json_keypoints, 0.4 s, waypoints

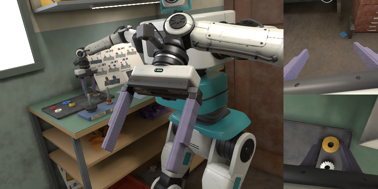R 158 -736 18, 0 0 -100, -99 -11 0, 48. L 511 319 210, 69 20 -69, 29 -96 0, 128. Base. Camera 687 615 429, -53 -78 -31, -79 59 -14
{"right": {"points": [157.9, -736.4, 138.3, 191.8, -732.4, 18.3, 123.7, -740.0, 18.3]}, "left": {"points": [427.9, 294.1, 293.7, 532.0, 247.8, 210.7, 489.5, 389.6, 210.2]}, "base": [0.0, 0.0, 0.000]}

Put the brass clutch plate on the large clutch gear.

{"right": {"points": [162.6, -727.1, 203.3, 193.6, -723.7, 83.3, 131.5, -730.6, 83.3]}, "left": {"points": [427.9, 294.3, 293.7, 531.9, 247.9, 210.7, 489.5, 389.7, 210.2]}}
